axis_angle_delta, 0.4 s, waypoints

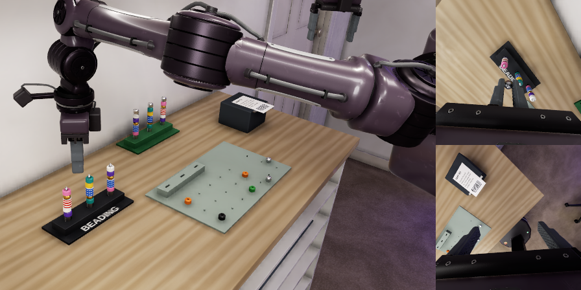R 555 -229 1209, 0 0 -100, -43 -90 0, 110. L 529 523 1029, 0 -1 -100, 90 -43 0, 14. Base. Camera -205 831 1509, 65 -59 -47, -62 -77 11

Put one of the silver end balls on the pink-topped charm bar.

right position: 0.0 -0.1 0.0; rotation: -0.47 -0.24 0.85 0.3
left position: 0.1 2.7 -0.4; rotation: 0.06 -0.02 1.00 4.6; gripper: 0.1
base: 0.0 0.0 0.0
